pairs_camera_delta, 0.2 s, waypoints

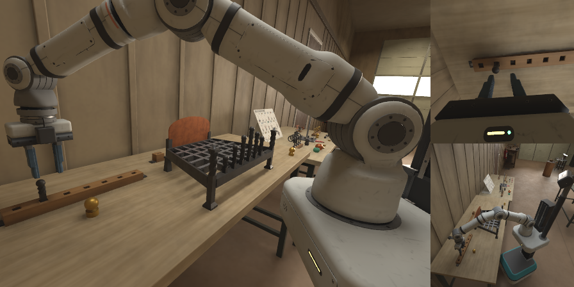R -414 66 497, -6 96 26, 60 -17 78, 36. Base. Camera 329, 7 -96 -26

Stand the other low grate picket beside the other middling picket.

position x=-21 y=+42 z=+7 rotation rx=+0.1 ry=-0.1 rz=+0.3 | base forward=+0 left=+0 turn_left=+0.0
